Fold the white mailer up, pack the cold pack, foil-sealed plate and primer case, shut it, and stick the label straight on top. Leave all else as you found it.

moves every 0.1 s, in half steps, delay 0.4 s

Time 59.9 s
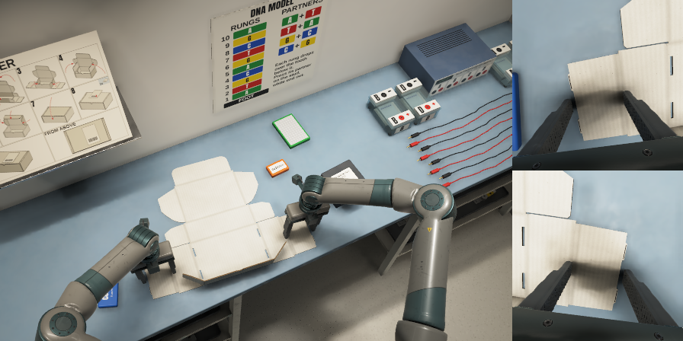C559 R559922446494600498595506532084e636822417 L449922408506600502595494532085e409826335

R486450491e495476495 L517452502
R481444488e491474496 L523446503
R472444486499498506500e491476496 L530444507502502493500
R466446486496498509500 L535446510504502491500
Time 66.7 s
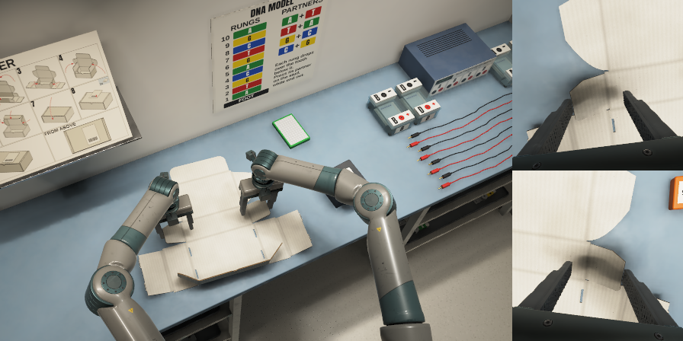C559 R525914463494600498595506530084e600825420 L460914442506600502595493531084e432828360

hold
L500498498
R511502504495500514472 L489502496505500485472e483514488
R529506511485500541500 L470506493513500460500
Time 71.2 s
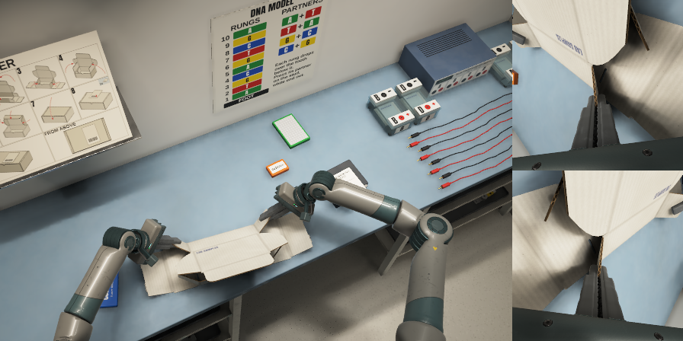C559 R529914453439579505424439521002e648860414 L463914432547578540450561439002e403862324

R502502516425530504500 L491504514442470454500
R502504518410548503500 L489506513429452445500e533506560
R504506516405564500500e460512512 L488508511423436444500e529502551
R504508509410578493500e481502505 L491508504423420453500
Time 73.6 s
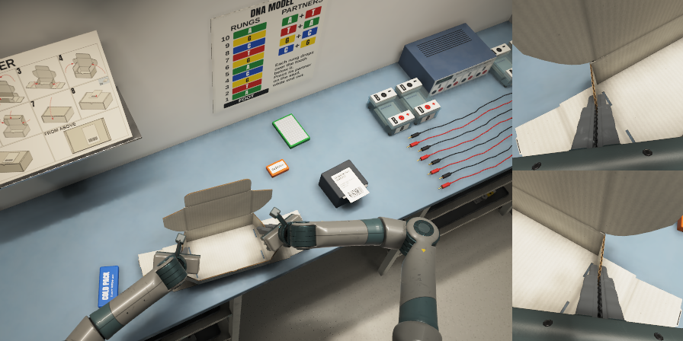C559 R528916446460580545575500566002e639868415 L467916427506580559600500490002e404864326

hold
L504498499
R501496496501498496522
R506488492501496496500 L504500499
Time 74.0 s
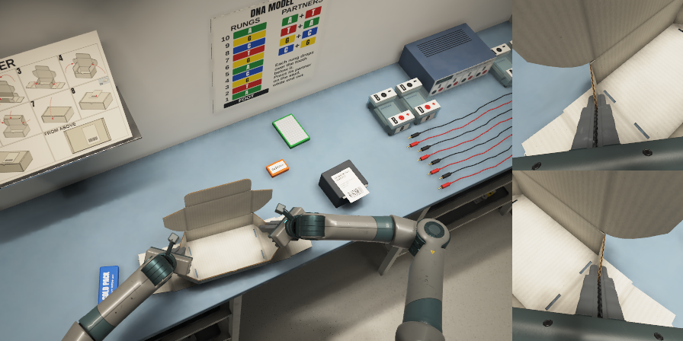C559 R529916448453580537563501578002e646867414 L465916427517580558596499473002e402862321

R516474488501492496500 L504502499
R535448483501486498500
R553436481501474496500e557442488
R565446489499452488500e563430487
R570470500495434481500
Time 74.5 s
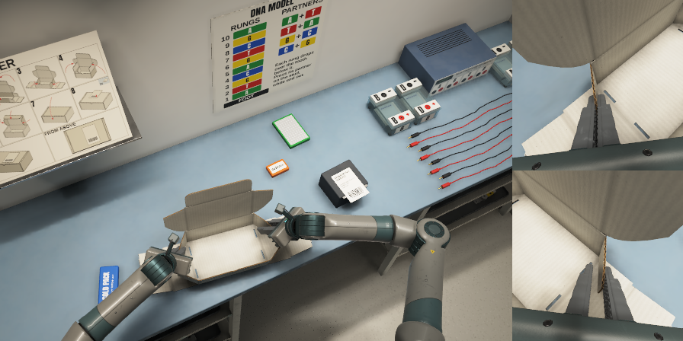C559 R530915447453580537562500579024e646865414 L466916427517580558596500472002e402862321

R572486509494422475500
R573492511494416475500
R573502503495412472540
R570518491495404470540
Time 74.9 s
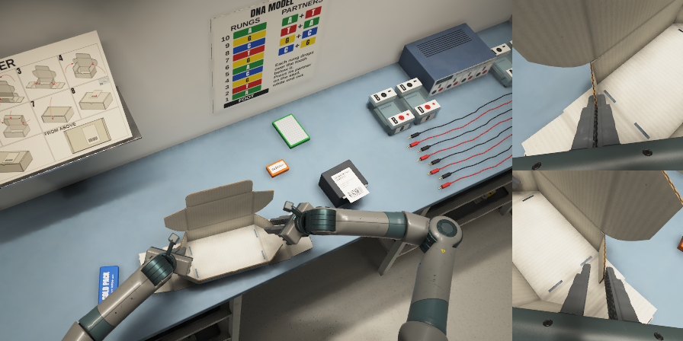C559 R538907445451582529547497588024e656856412 L466916427517580558596500472002e402863321

R548532478495414472540
R504540472497442480540
R457538467500472490540e440508523
R422528465501490496523
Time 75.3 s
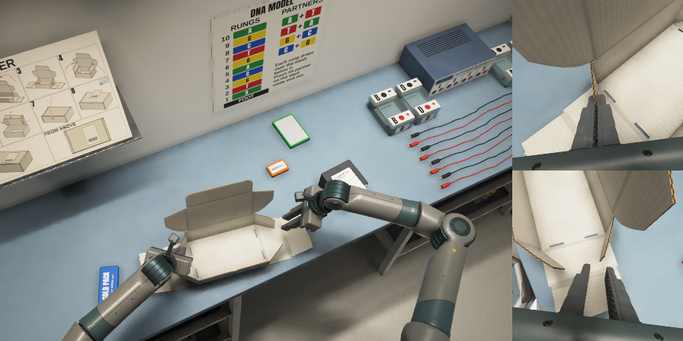C559 R550907446457590504502497600054e657852412 L466916427517580558596500472002e402863321

R412518468
R424512473501500498500
R444506482501500498500
R462504488
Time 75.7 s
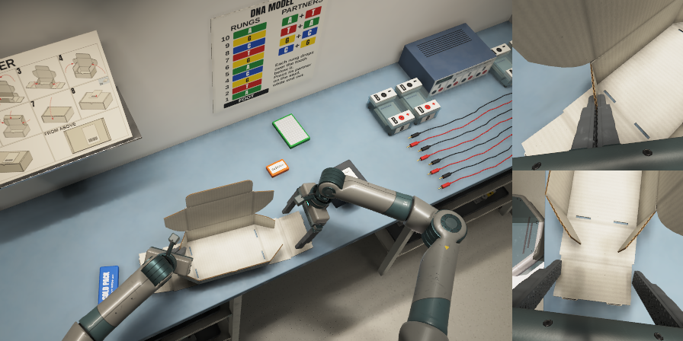C559 R550913442467594490470500595127e648853415 L466916427517580558596500472002e402863321

R471502492501500498460
R469506491503500495460
R458508487504500491460
R444512481505500486468
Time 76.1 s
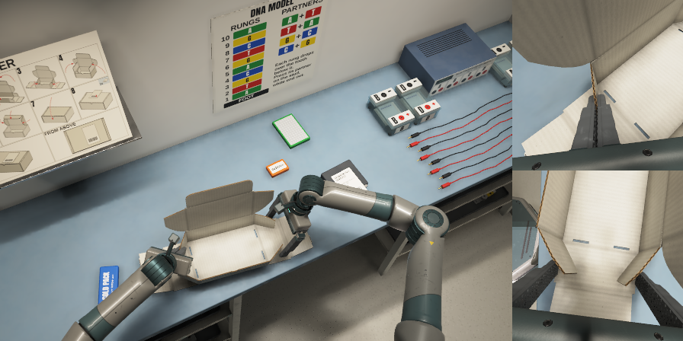C559 R538915438469595490469500595127e639853418 L466916427517580558596500472002e402863321

R437514478505500485460e413486515
R437516478505500485460e410492511
R443516479504498489471e420492509
R452518481502498491500e429502505
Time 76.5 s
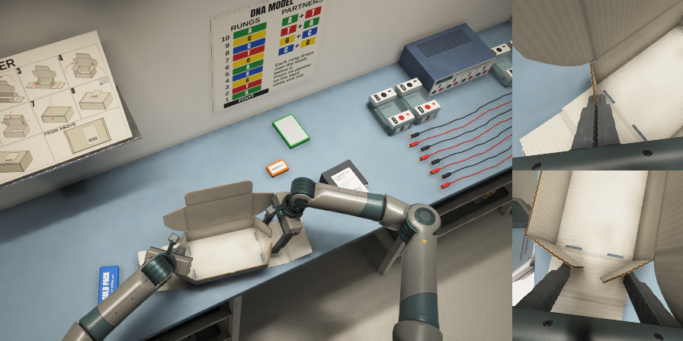C559 R532916437472596491470500595087e631853420 L466916427517580558596500473002e402863321

R466514488502498493527
R477510491503500495500
R486510493503500495522
hold
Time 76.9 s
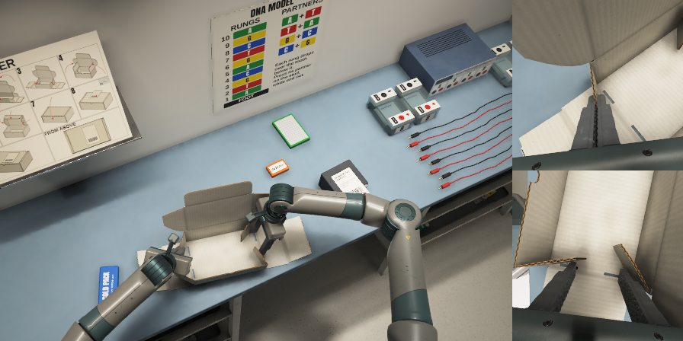C559 R523919434480598493470500595058e619851421 L465916427516580558596500473002e402862321

hold
R500500498
R502498500499500502505
R506498501
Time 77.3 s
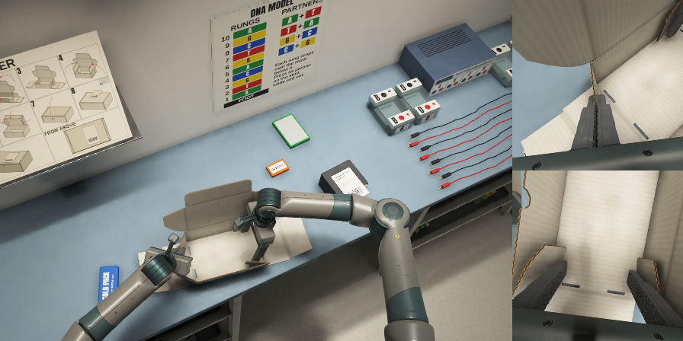C559 R519921433483598495470500595107e613851422 L465916427517580558596500472002e402862321

R517496504499500504490
R533494511499500504490
R551492515498500507460
R568490519499500504460
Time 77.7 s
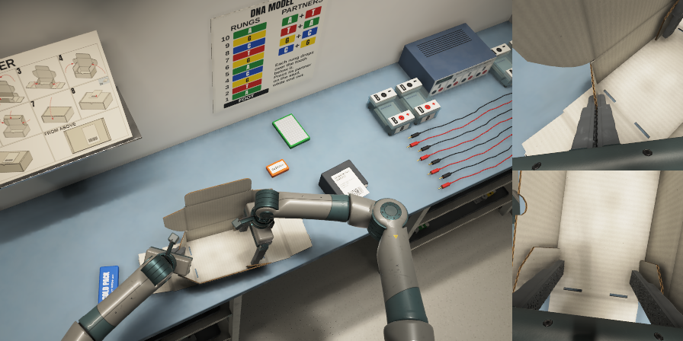C559 R518921433483598495470500595109e614852422 L465916427517580557596499473002e402862321

R575480519499500502490
R569464514500500500515
R556438501501500494500
R539404482506500482500e500430502 Le502500508
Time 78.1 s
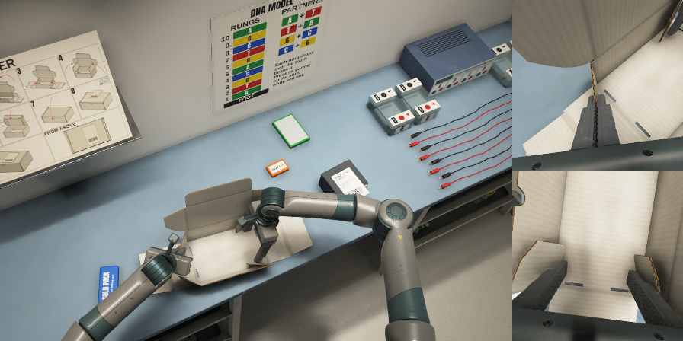C559 R523921434481598494469500595069e622852421 L466916427517580558596500472002e402862321

R517388461510500471500e458406506
R488392441511500467500
R473418441510500471500
R478452458506500480500
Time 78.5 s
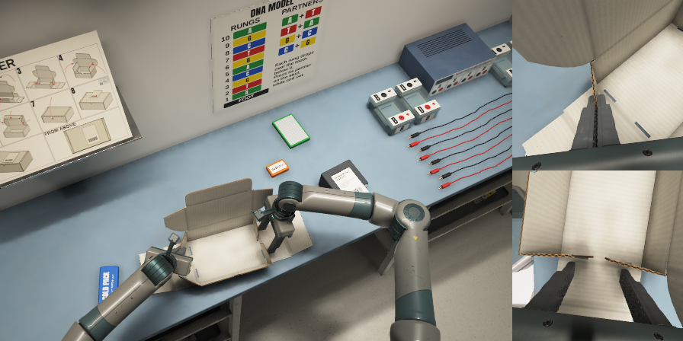C559 R534914436481598494469500595074e629847420 L466916427517580558596500472002e402862321

R491478478
hold
R501498498
hold
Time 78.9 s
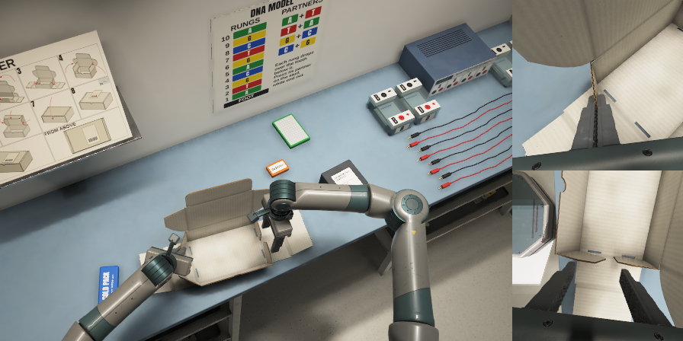C559 R533900429496600499470500595074e621836421 L466916427517580558596500472002e402863321

hold
hold
hold
R500500500
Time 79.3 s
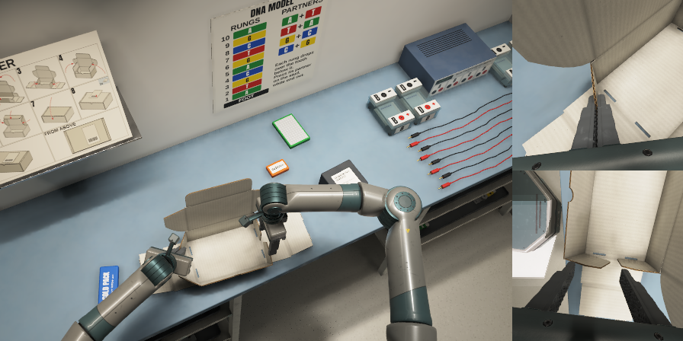C559 R532897427500600500470500595074e616833421 L466916427517580558596500472002e402863321

hold
hold
R502498500
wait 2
R500514500
R499528502
R499536502
R499532502
R498522511
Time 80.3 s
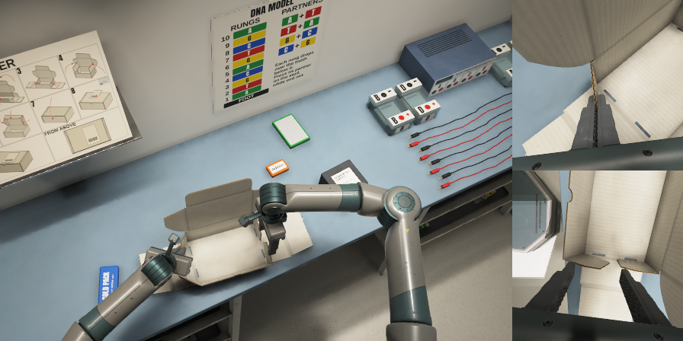C559 R532897427500600500469500595074e616833421 L466916427517580558596500472002e402863321

R495512522
R493506530
R491508533
R492512535
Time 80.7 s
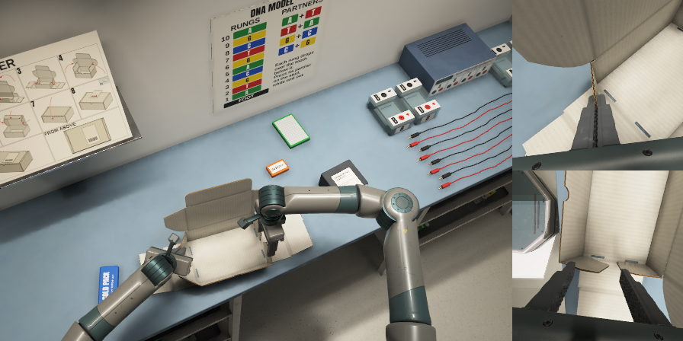C559 R531902427500600500469500595074e616836422 L466916427517580558596500472002e402863321

R491514533
R495514524
R497512513
hold
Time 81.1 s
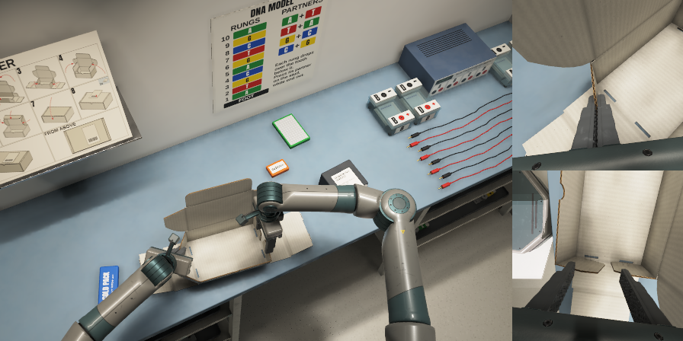C559 R530904432500600499469501595074e613838422 L466916427517580558596500472002e402863321

L502498500499500502522
L501490498499502502500
L500478492499504502500
L490450476500512502500
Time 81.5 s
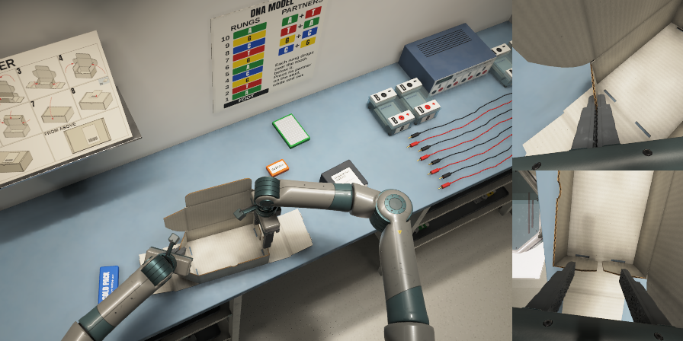C559 R528905436500600500469500595073e612839422 L466916427517580558596500472002e402863322

L478434460499520502500
L463442455494540508500e475444457
L449462461489558513500e482446469
L443482466483572516500
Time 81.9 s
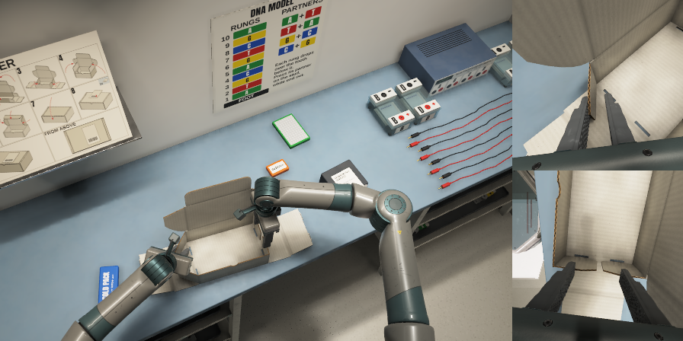C559 R528905436500600500469500595073e612838422 L466916427517580557596500471024e402862322

L439492467481580517500
L440496465480586519540
L447512459478594522540
L459526458478594522540
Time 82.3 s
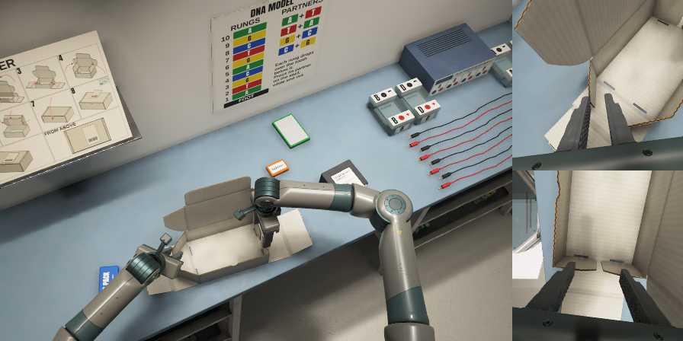C559 R528905436500600501469499595073e612838422 L459907420525584549586503450024e397853314

L494538475483570516540
L534540498490540511540
L573532520497516505532e531512562
L591522530e534508564
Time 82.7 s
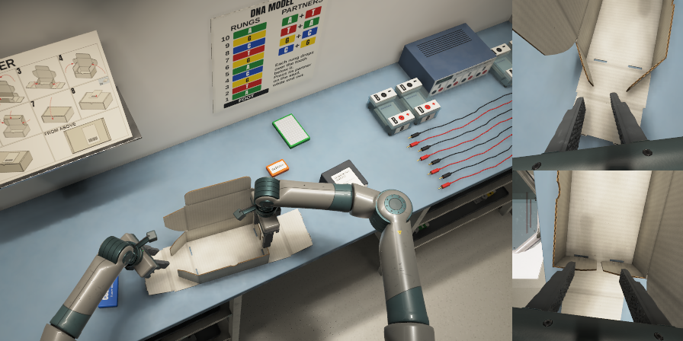C559 R528905436500600501470499595073e612838422 L449907414534591524553503415066e399851319

L585514527499500502500e530500555
L568510519499500504500
L546504512
L534502504500500502460
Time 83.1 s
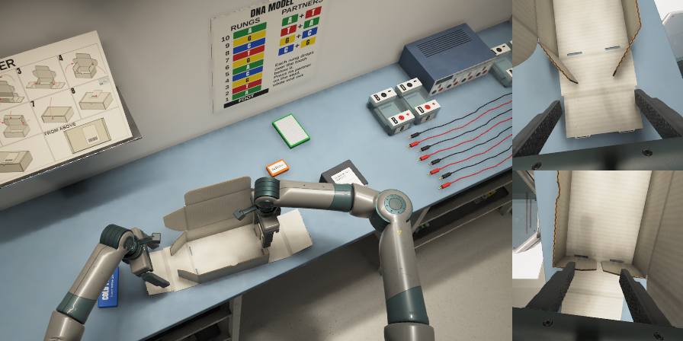C559 R528905436500600501470499595073e612838422 L454913414533594511531500405127e403852328

L532504505499498504460
L539508507498498507460
L553510514496500511461
L564514518495502515460
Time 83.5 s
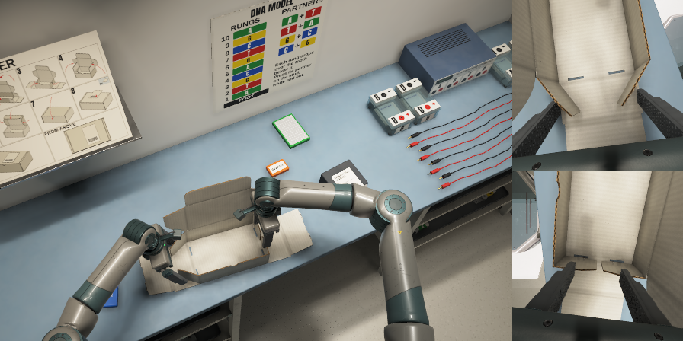C559 R528905436500600501470499595073e612839422 L464915417531595510530500405127e406852333

L564516520495500515480
L560516519495500514512
L551516517496500511500
L540516513498500509534
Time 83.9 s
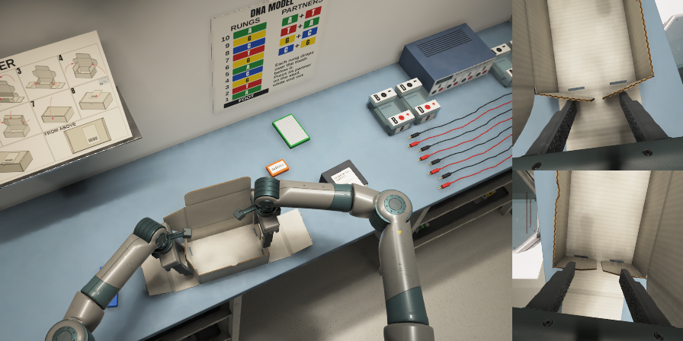C559 R528905436500600501470499595073e612839422 L471917418527596509531500405046e411852340

L531514509499500506500
L520510506499500504522
L513506503
L509504502499500502500
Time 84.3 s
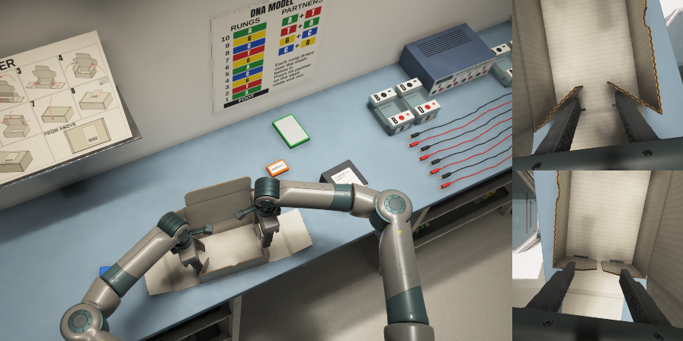C559 R528905436500600501469499595073e612839422 L480919421520598506531500405072e418851349

hold
L504502501500500500507
L500500500
L493500496501500498490
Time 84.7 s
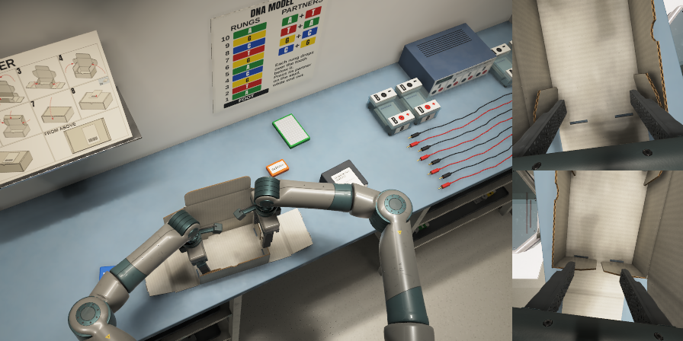C559 R528905436500600501469499595074e612839422 L483921422517598506531500405105e420852351

L477498491501500496490
L460494487503500495490e472498468
L442490481501500496490
L430484476501498498500
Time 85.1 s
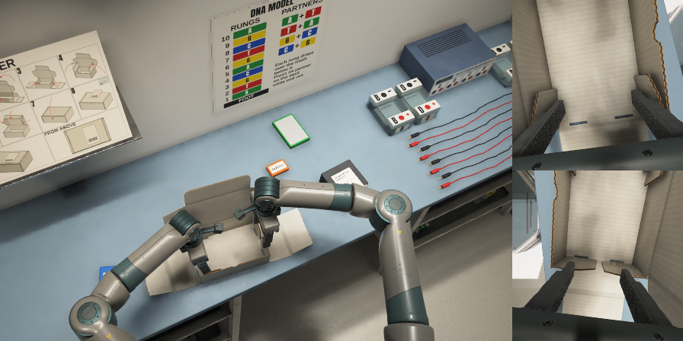C559 R528904436500600500469500595074e612839422 L483921422517598506531500405105e420852351

L421472472497484497500
R504510499500500500493 L419456470493462498500
L422448474485430495500
Re500508500 L428446474480402493500e471466458
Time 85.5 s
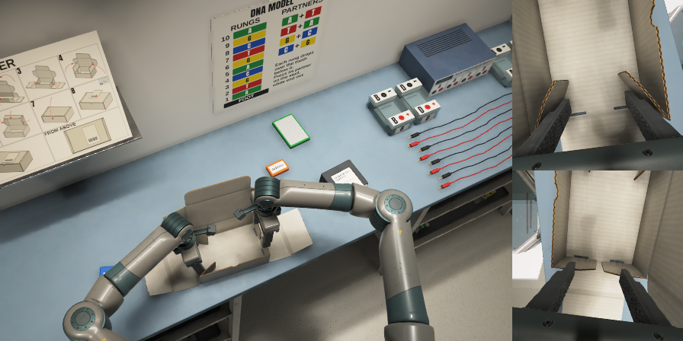C559 R528904436500600500469500595073e612838422 L477920420519598507531500405089e414851344

L428456474475384492467
L426466475473374492500
L424482473473372492500
L424494473473372492500e476492459
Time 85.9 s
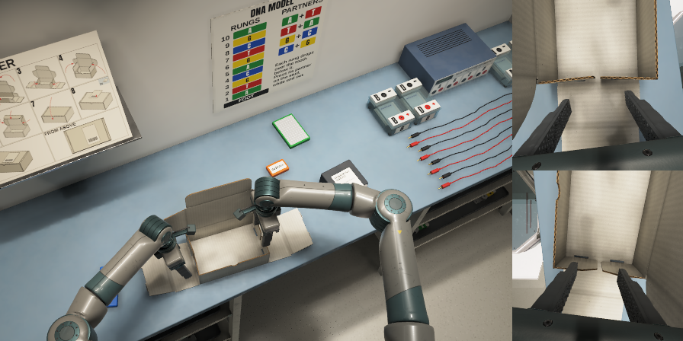C559 R528905436500600500469499595066e612838422 L464914416520598507553495415089e408848336

L426508475475380492500e478496460
L435516477478392493500e481500465
L457516484485426495500e489504480
L477508491491460498500
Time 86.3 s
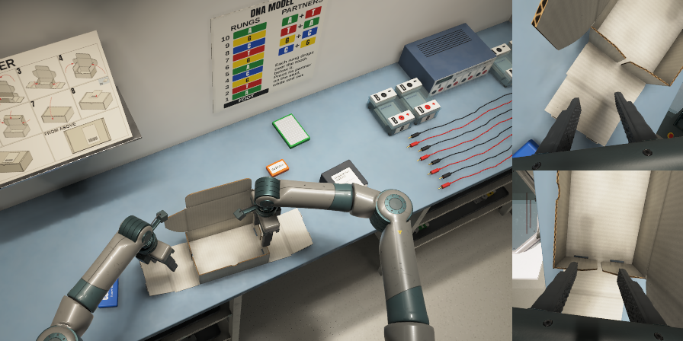C559 R528905436500600500469499595066e612838422 L451909412520598507594483471056e403845328

hold
hold
hold
hold
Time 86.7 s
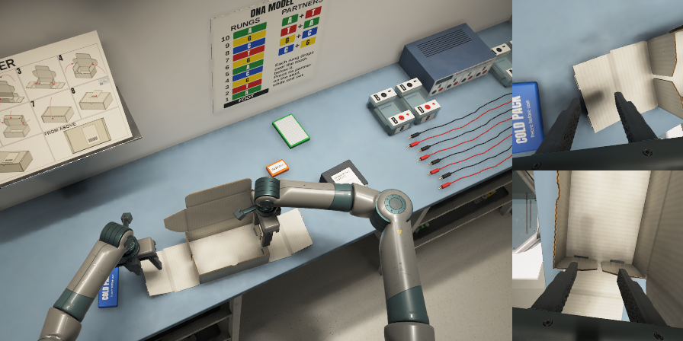C559 R528905436500600501469499595066e612838422 L441911408520598507594479527056e401844323

hold
hold
L504498499
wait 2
L512526499504498489500
L520550499507496480500
L522556499507496480500
L519538502
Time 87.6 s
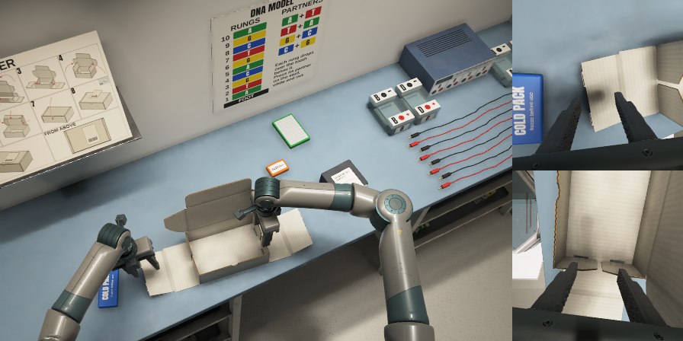C559 R528905436500600500469500595066e612838422 L441911408520598506593479530056e401844323

L517518504
L518504506
L520488506
L520472506
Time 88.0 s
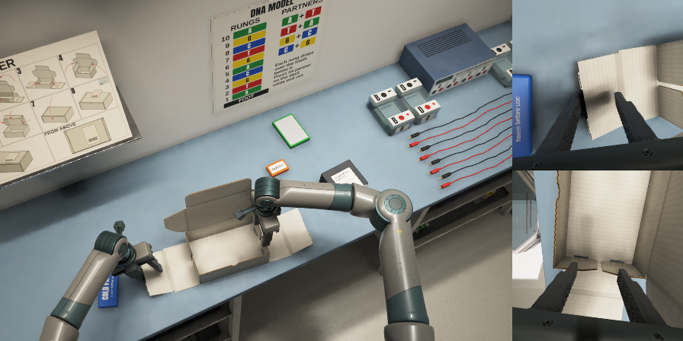C559 R528905436500600500469500595066e612838422 L443919408529595510590470531056e399850320

L522460507499500504500
L529456508497500505495
L535458510499500502500
L535462510501500498479e509484520
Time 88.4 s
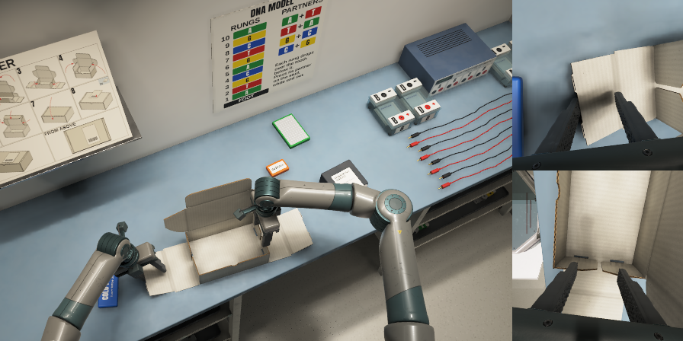C559 R528905436500600500469500595066e612838422 L446918409529595510590469531057e400850321

L527474508e505486511
L515484505501500496464e504490509
Le504500507
hold
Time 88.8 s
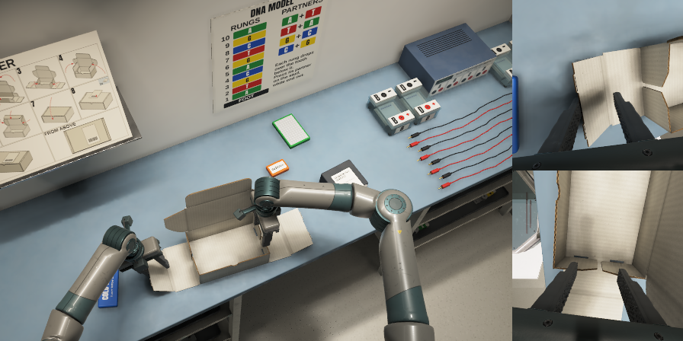C559 R528905436500600500469500595066e612838422 L450912410527596510591471531036e401847324

L502494500
L504492499499500502500
L506480501498500507500
L511470502496500511500
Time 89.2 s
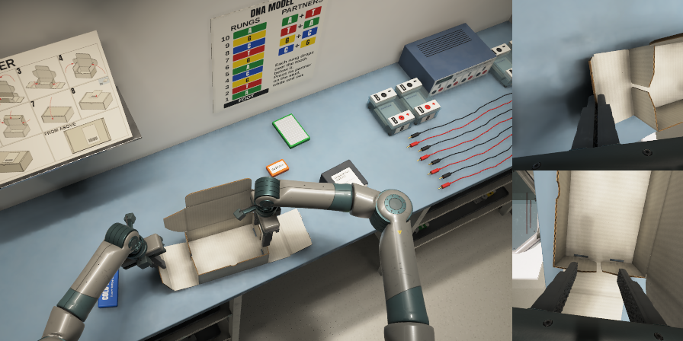C559 R528905436500600500469499595066e612838422 L452910411529595510590469531002e402846325

L517456504495500515500
L527448508494500518500
L538444512493500520500
L547442516493500520500
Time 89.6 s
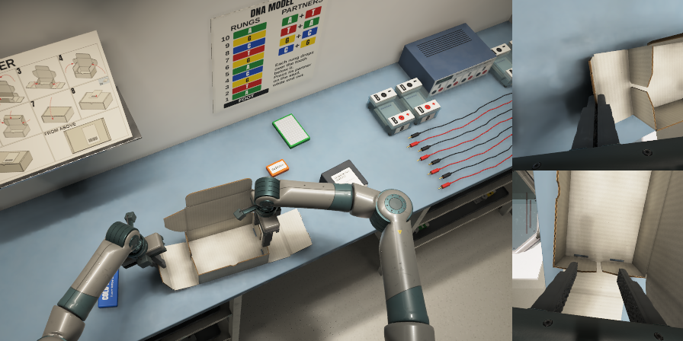C559 R528905436500600501469499595066e613838422 L452908411527596509591472531002e402844326

L556446518493500522500
L562452520493500522500e557450573
L567460521493500522500
L567470521493500520500
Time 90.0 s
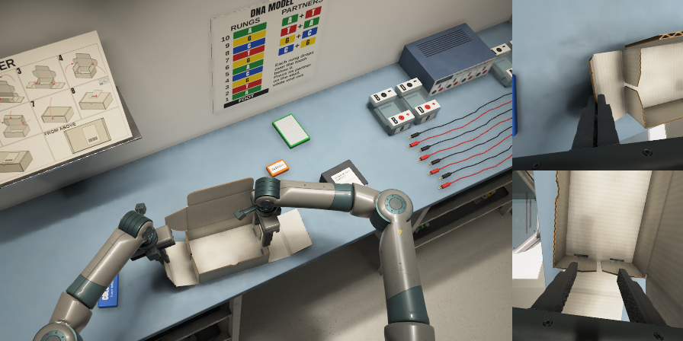C559 R528905436500600501470499595066e612838422 L457900413516599506593483532002e407838334

L562480520494500518500
L554488518495500514500
L540494513496500509500
L525496508
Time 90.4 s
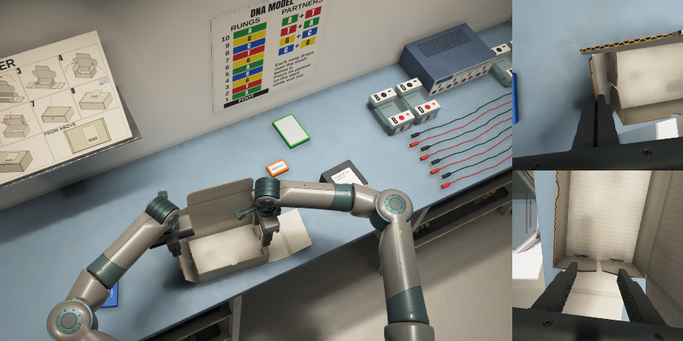C559 R528905436500600501470499595066e612839422 L465893416505600502594495532002e414832342

L513498503
L506498501500500500500
hold
hold
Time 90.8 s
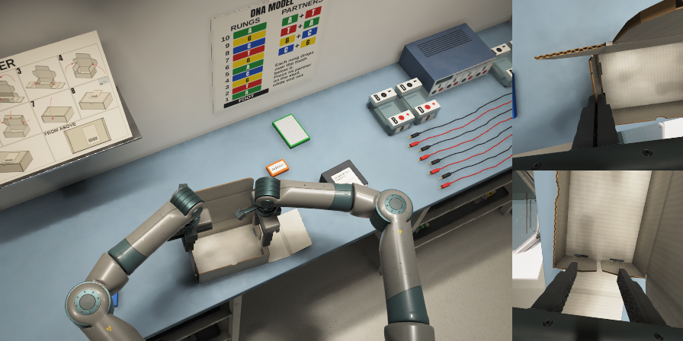C559 R528905436500600501470499595066e612839422 L474891418496600499595505532002e424827353

hold
L491494496502500493520
L477490491504500491500
L454482486508500492500
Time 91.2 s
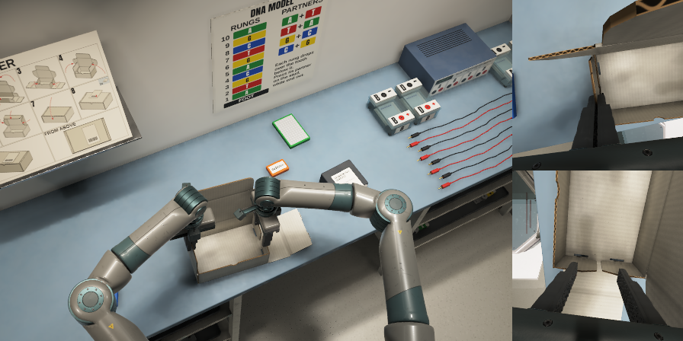C559 R528905436500600501470499595066e612839422 L474891419495600499595505532002e424827353

L430474482514500497500
L400470479517500502500e439492424
L377474478520500506500e433494411
L361488480523500509500
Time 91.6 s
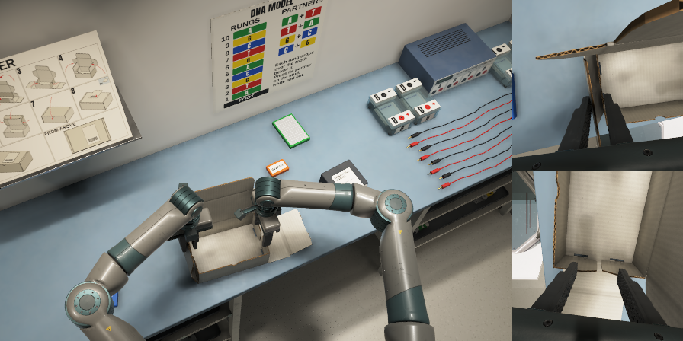C559 R528905436500600501470499595066e612839422 L471890418498600500595501532022e421828350

L357506485523500509500
L369536492524498507500
L389562500525498502500
L424586508524498498500
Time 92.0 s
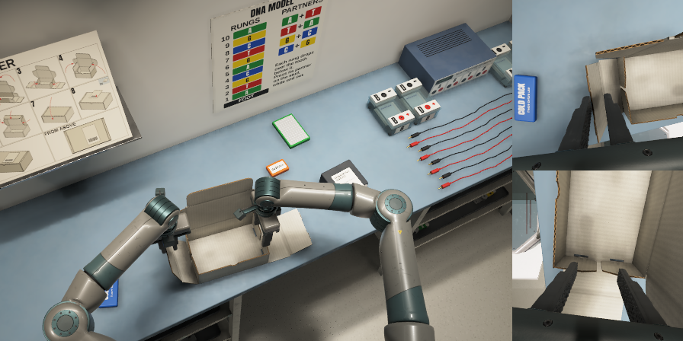C559 R528905436500600500469499595066e612839422 L453886415497599511595499532022e410827336

L460592514524500496500e471558449
L508566523521500493500e486544477
L546528530520500491500e498526499
L572488534518498488500e509508520
